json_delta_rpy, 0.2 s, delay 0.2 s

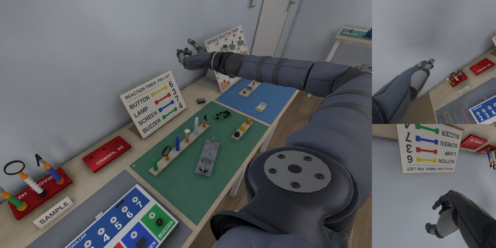R 565 -598 349, 87 -29 40, 49 63 -60, 24, tips 15 20 125, 15 73 125, 6 43 74, -10 40 66, -22 39 60. L 469 58 483, 0 0 -100, -100 0 0, 29, tips 56 -104 74, 27 -143 97, 5 -153 102, -18 -145 97, -40 -123 85. Base. Head -50 42. Camera 104 -64 602, 48 -56 -67, -76 -65 0

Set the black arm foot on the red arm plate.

{"right": {"position": {"x": -16.3, "y": -29.4, "z": -23.7}, "rotation": {"roll": 8.6, "pitch": 3.3, "yaw": -6.5}}}
